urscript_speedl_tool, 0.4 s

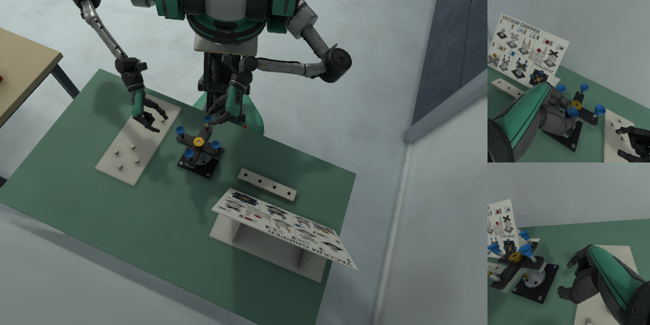R -239 885 503, 70 65 -29, -39 1 -92, 27, tips 15 17 125, 15 76 126, 7 43 74, -10 40 66, -21 39 59. L -55 811 485, -76 60 -25, -31 0 95, 3, tips 15 -34 124, 16 -61 125, 7 -45 63, -10 -43 56, -22 -42 51. Base. Camera 1004, 7 92 37, 100 -8 0

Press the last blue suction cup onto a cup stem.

speedl(in_tool([0.000, 0.000, 0.000, 0.00, 0.00, 0.00]), a=5) # right
rq_move(181) # right
set_thumb([0.000, 0.000, 0.000]) # right
set_index([0.000, 0.000, 0.000]) # right
set_middle([0.000, 0.000, 0.000]) # right
set_ring([0.000, 0.000, 0.000]) # right
set_little([0.000, 0.000, 0.000]) # right
speedl(in_tool([-0.002, 0.000, 0.016, 0.02, 0.23, 0.03]), a=5) # left
rq_move(255) # left
set_thumb([0.000, 0.000, 0.000]) # left
set_index([0.000, 0.000, 0.000]) # left
set_middle([0.000, 0.000, 0.000]) # left
set_ring([0.000, 0.000, 0.000]) # left
set_little([0.000, 0.000, 0.000]) # left
set_base([0.000, 0.000, 0.000])
